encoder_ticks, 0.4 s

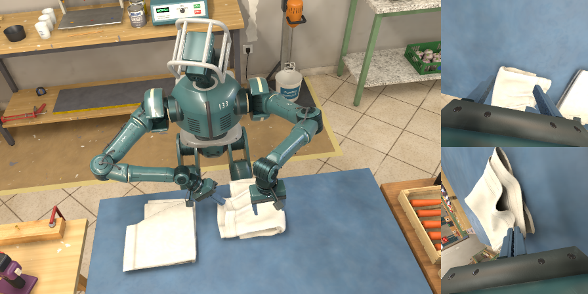R joints 77 42 -101 127 -125 37 -70, 357 13 44, 19 68 -71, -17 -69 -71, 2. L joints 111 26 -100 72 -76 99 45, 544 169 231, 0 8 -100, 1 -100 -8, 81. Torso joints 332. Base. Camera 1260 2 1289, -70 2 -72, 9 99 -6
2925,2528,895,3491,626,2464,1253,2,3306,2345,913,2863,1186,3173,2562,81,332,0,0,2048

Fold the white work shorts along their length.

2950,2534,864,3486,699,2430,1164,2,3306,2345,913,2863,1186,3173,2562,81,332,0,0,2048
